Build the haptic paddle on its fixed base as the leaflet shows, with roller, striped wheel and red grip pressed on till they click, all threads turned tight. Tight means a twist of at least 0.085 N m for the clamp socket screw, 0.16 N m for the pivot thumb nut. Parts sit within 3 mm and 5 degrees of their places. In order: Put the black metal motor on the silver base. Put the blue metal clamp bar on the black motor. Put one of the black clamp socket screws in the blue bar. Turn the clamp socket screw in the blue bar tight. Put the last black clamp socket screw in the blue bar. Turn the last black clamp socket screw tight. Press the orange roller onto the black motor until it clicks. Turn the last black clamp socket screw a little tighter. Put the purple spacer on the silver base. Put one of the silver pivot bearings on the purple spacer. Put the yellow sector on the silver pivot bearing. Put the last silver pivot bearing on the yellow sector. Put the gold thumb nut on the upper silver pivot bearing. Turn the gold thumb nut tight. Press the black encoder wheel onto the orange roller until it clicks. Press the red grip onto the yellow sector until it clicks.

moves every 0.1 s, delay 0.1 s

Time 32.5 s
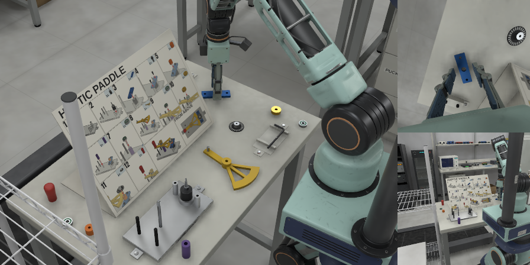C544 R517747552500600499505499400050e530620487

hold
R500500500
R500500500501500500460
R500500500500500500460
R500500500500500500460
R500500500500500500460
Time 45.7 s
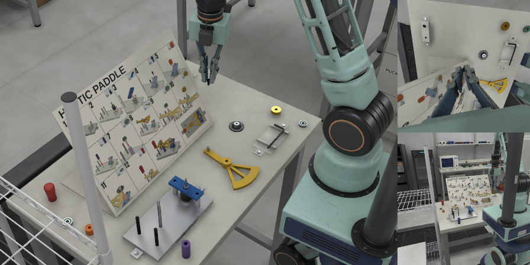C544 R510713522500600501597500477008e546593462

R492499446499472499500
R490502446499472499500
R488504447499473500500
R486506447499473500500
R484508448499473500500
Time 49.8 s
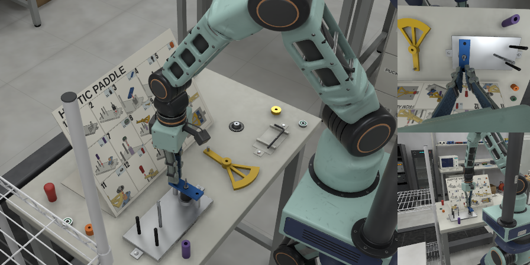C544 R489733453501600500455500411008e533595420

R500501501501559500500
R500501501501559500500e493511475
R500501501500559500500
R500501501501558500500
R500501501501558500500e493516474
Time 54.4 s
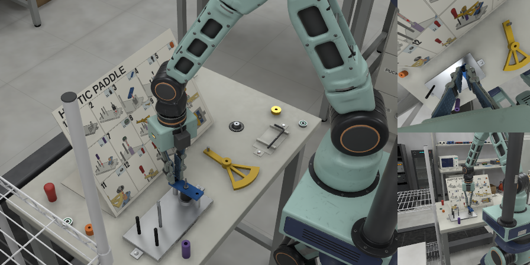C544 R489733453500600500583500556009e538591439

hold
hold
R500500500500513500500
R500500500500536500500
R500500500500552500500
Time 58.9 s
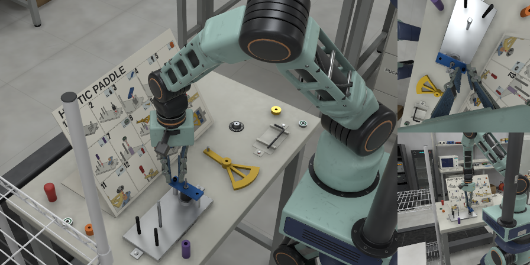C544 R489733453501600500401501484016e530600408

R500500500500443500500
R500500500500442499500e505493520
R500499500500443499500
R500500499499444500500
R500500500499443500500e504495517
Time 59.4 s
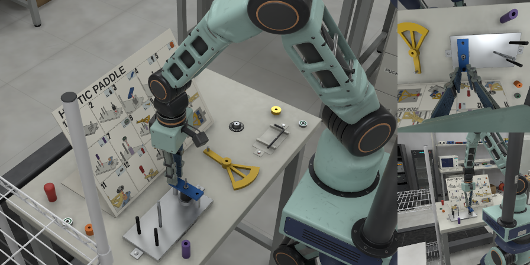C544 R489733453501600501469501405016e533595419

R500500501500443500500
R500500500500443500500
R500500500500443500500
R500500500500442500500
R500500500500443500500
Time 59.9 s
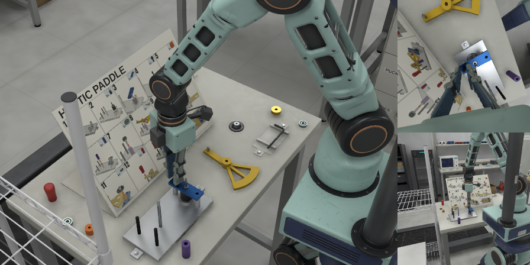C544 R489733453500600500570500428016e536593429

R500500500500443500500e502499511
R500500500500443500500
R500501499500442500500
R500501500500446500483
R500500500500467500500
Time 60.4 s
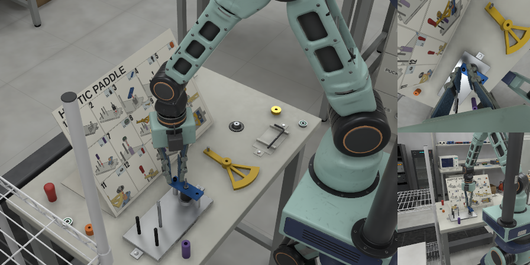C544 R489733453501600500596499529016e537592437

hold
R500500500500499500500
hold
hold
R500500500500504500500
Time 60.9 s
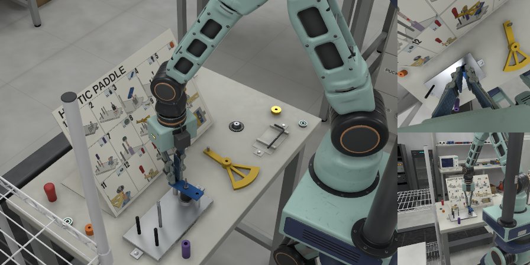C544 R489733453501600500583499556008e538592439

R500500500500524500500
R500500500500546500500
R500500500500555500500e497501483
R500500500500557500500
R500500500500557500500
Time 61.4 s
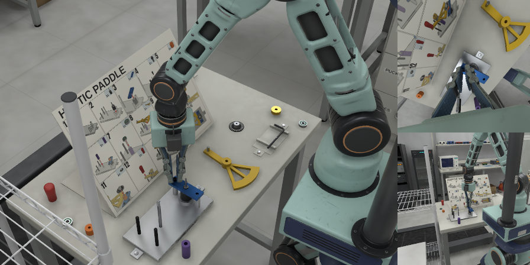C544 R489733453501600500600499501008e537592435

R500500500500557500500
R500500500500558500500
R500500500500558500500e495503481
R500500500500556500500
R500500500500558500500
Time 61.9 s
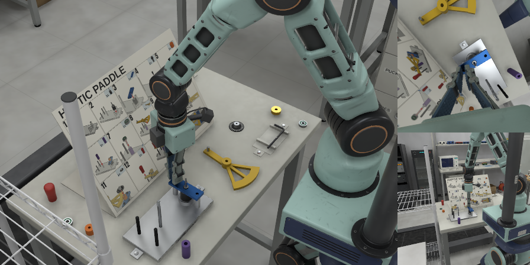C544 R489733453501600500547499412008e535593426

R500500500500558500500
R500500500500558500500
R500500501500556500500e495508478
R500499501500557500500
R500499501501558500500
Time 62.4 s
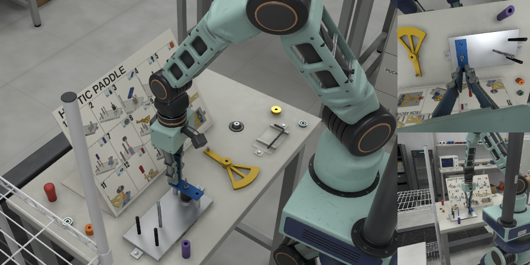C544 R489733453500600500444500417008e532596416

R500499501501557500500
R500499501500556500500
R500499501500557500500e493514475
R500499501501558500500
R500499501501558500500
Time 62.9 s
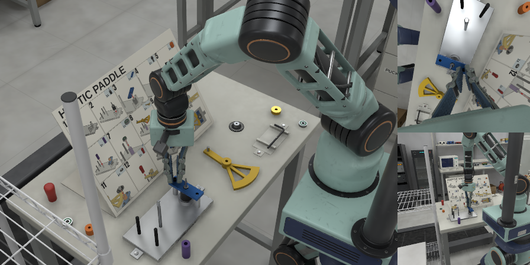C544 R489733452500600499401501512008e529602405

R501499501501557500500
R501499501500558500500e493519476
R501499501500557500500
R501499501501554499500
R501499501501534499500
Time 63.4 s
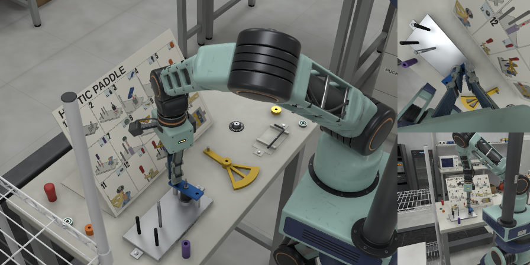C544 R488733453500600499464501593008e525611392

hold
hold
hold
R501499501500500500510
R501499501500500500508
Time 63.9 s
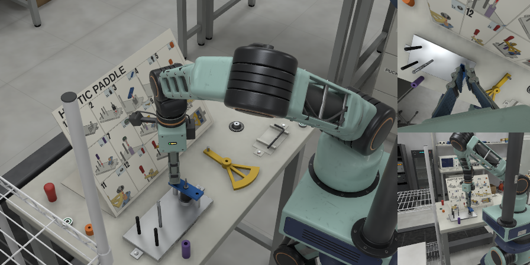C544 R488733453501600500494500600008e524614389

hold
hold
R500501499500487500500
R500500499500464500500e504490510
R501500500500448500500
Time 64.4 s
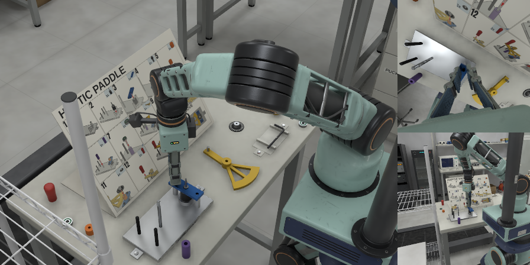C544 R488733453501600500479500598016e525613390

R501500500500443500500
R500500500500443500500
R499499500500443500500e506485520
R499499500500443500500
R500500500500442500500
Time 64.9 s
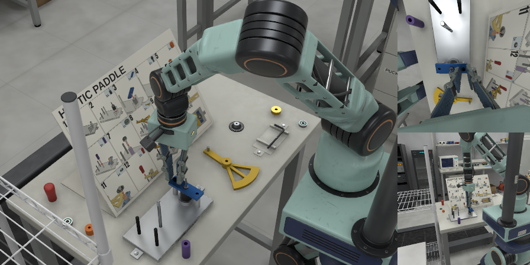C544 R489733453501600500404501527016e528604401

R500500500500443500500
R500499500500444499500
R500499500500443499500e505491519
R500500500500443500500
R500500500500442500500
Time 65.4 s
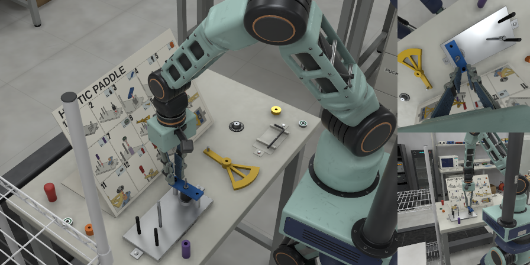C544 R489733453501600500431501427016e532597413

R500500500500443500500e504494518
R500500500500442500500
R500500500500442500500
R500500500500443499500
R500500500500443499500e503497515
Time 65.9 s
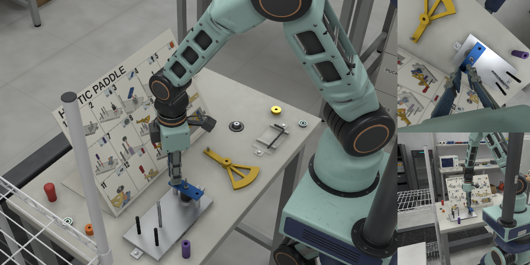C544 R489733453500600500533500406016e535594424

R500500500500443500500
R500500500500443500500
R500500500500443500500
R500500500500442500500e502499513
R501500500500442500500
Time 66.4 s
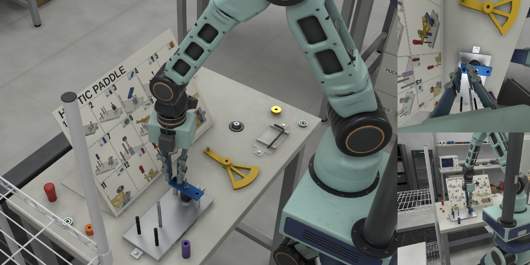C544 R488733453500600501599500486016e537592433

R500501499500443499500
R500501500500456499483
R500500500500479500500
hold
hold
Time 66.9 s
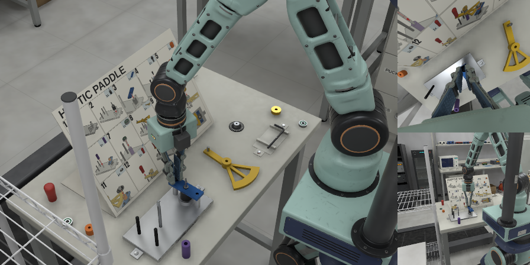C544 R489733453501600501583499556009e538592439

hold
hold
R500499500499513500500
R500499500499536500500
R500499500500552500500e497501484
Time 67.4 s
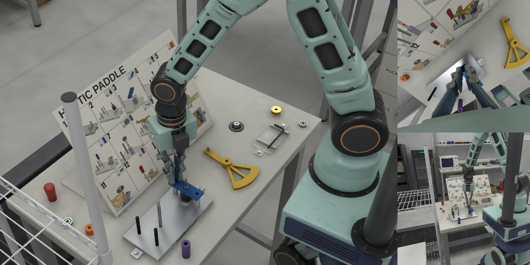C544 R489733453501600500591499542008e538592439

R500499500500557500500
R500499500500558500500
R500499500500558500500
R500499500500557500500
R500499500500557500500e496503481
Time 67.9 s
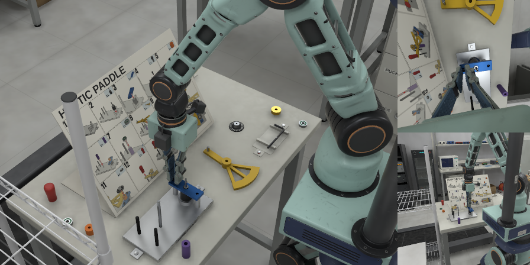C544 R489733453501600500580499440008e536592431

R500499500501556500500
R499499500501557500500
R499499500500558500500
R499499500500557500500
R499499501500557500500e496507479
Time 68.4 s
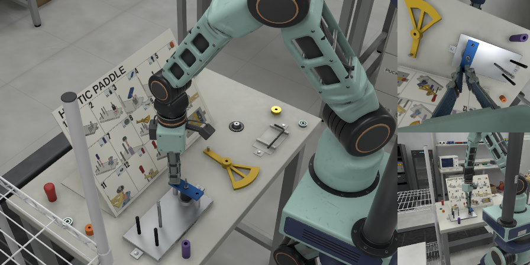C544 R489733453501600500483500401008e533595422

R500499501500557501500
R500499501501557501500
R500499501501558500500
R500499501501556500500e493512475
R500499501501557500500
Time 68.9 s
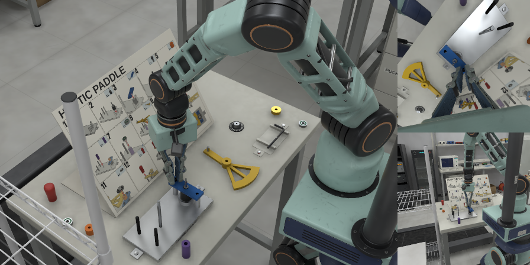C544 R489733452501600500405500469008e531599411

R500499501501557500500
R500499501500558500500e494516476
R501499501500558500500
R501499501501558500500
R501499501501556500500e494519476
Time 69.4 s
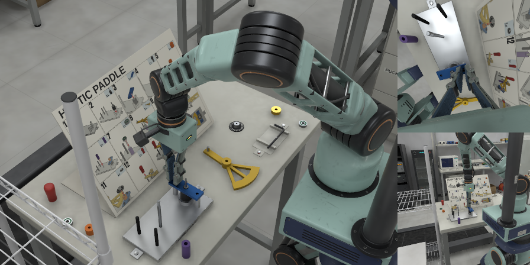C544 R488733452500600499429501571008e527606398

R501499501501556500500
R501499501501545499500
R501499501501521499500
hold
R501499501500500500500
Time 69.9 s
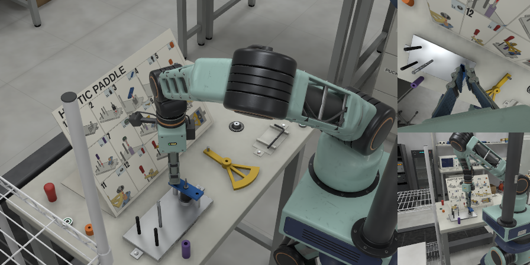C544 R488733453501600500494500600008e524615389

hold
hold
R501499501500499500510
R501499501500499500508
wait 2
R501500499500487500500
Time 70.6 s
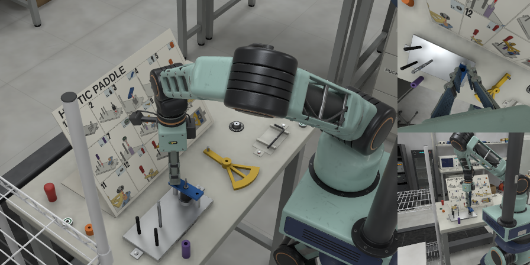C544 R488733453501600500494500600016e524614389

R501500499500464500500e504490510
R500500500500448500500
R500500500500444500500
R500500500500443500500
R500500500500442500500e506484521
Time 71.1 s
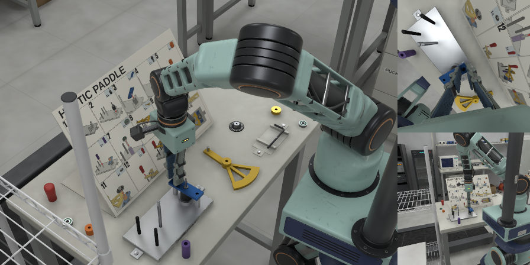C544 R489733453500600500433500574016e526608396

R499499500500442499500
R500499500500443499500
R500500500500442500500
R500500500500442500500e506488522
R500500500500442500500
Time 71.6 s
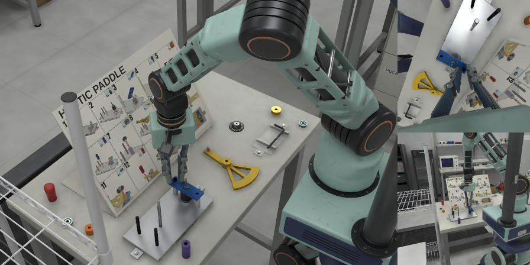C544 R489733453501600500403501474016e530600409

R500500500500444500500
R500499500500443500500e505493519
R500499500500443499500
R500500500500442499500
R500500500499443500500
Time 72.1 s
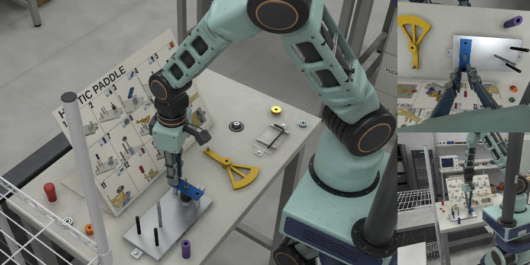C544 R489733453501600501479501402016e533595419

R500500500500444500500e504496516
R500500500500443500500
R500500499500443499500
R500500500500443500500
R500500500500444500500e503498514
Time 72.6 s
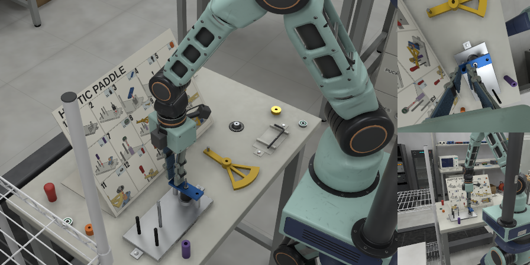C544 R489733453501600500578499437016e535593429

R500500500500444500500
R500501500500443500500
R501501500500443500500
R500500500500455500483e502500509
R499500500500479500500
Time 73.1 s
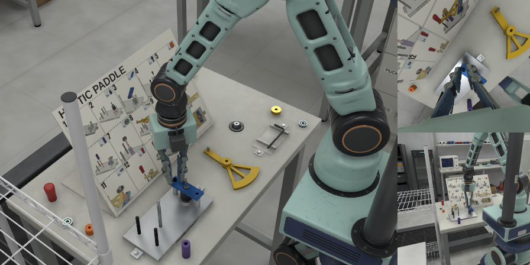C544 R489733453501600500592499539016e537592438

hold
R500500500
hold
hold
R500500500500513500500
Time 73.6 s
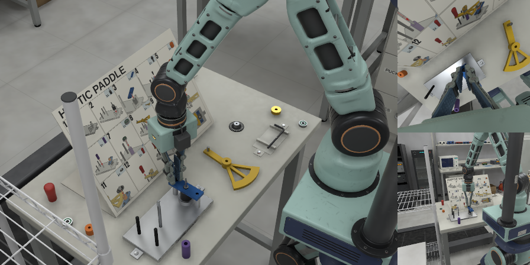C544 R489733453500600500583499555008e537592438

R500500500500536500500
R500500500500552500500
R500500500500557500500
R500500500500558500500e497502484
R500500500500558500500
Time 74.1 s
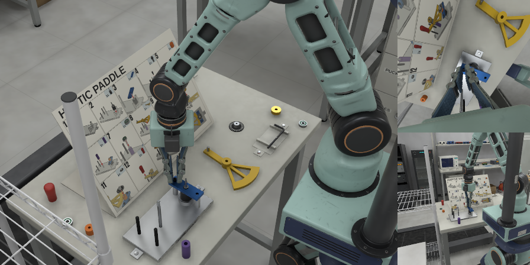C544 R489733453501600500600499491008e536592434

R500500500500557500500
R500500500500558500500e496503482
R500500500500556500500
R500500500501556500500
R500500500501556500500
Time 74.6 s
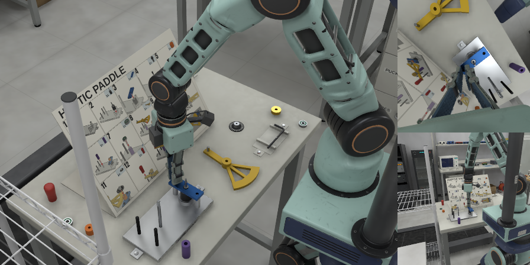C544 R489733453501600500537499407008e534594425

R500500500500558500500e495506479
R500500501500558501500
R500500501501557500500
R500500501501557500500
R500500501501557500500e495510476
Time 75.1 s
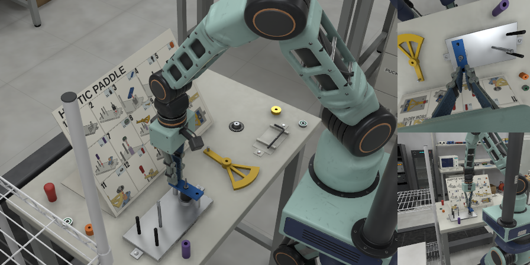C544 R489734453501600500435500424008e532597415

R500500501501557500500
R500500501501556500500
R500499501500557500500e494514476
R500499501500558500500
R501499501501557500500
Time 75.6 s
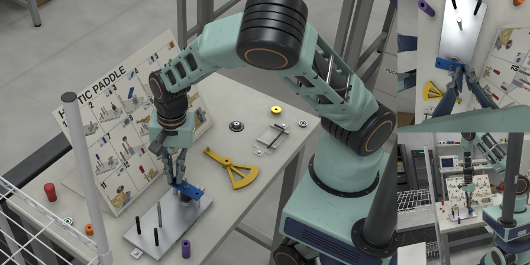C544 R488734453501600499403501523008e528603403

R501499501501557500500e494518475
R501499501501557500500
R501499501501556500500
R501499501501545500500
R501499501501522500500
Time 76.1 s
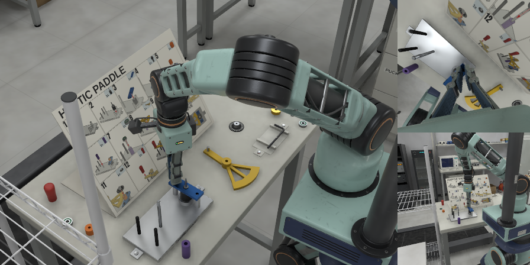C544 R488734453500600500475500597008e525613391

hold
hold
R501499501500499499510
R501499501500499499508
hold
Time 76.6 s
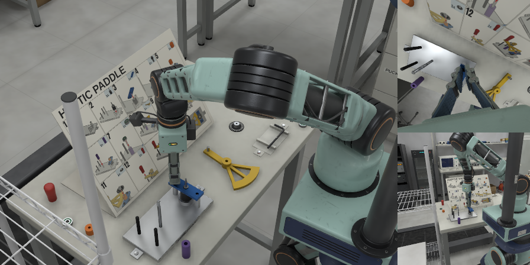C544 R488734453500600500494500600009e524614389

hold
R500501499500496500500e501501498
R500501500500476500500e502494505
R501500500500454500500
R500499500500445500500
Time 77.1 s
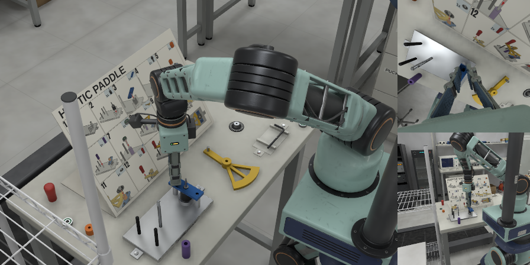C544 R489734453501600500478500597016e524614390

R500499500500443500500e506483520
R499500500500442500500
R500500500500443500500
R500499500500443500500
R500499500500442499500e506487522
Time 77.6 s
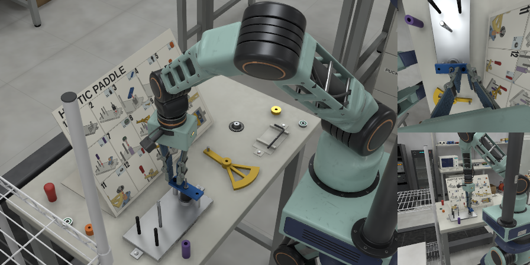C544 R489733453500600500404500528016e528604402

R500500500500442499500
R499500500500443500500
R500500500500443500500e505491520
R500500500500444500500
R500500499500443500500
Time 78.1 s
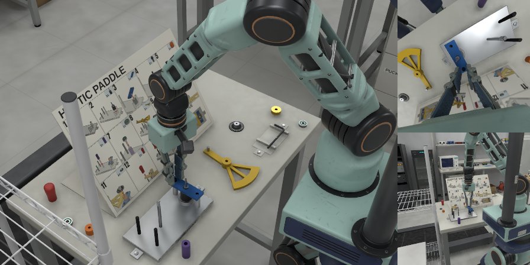C544 R489733453501600500431501427016e532597414

R500499500500442499500
R500500500500443499500e503496516
R500500500500443500500
R500500500500443500500
R500500500500444500500
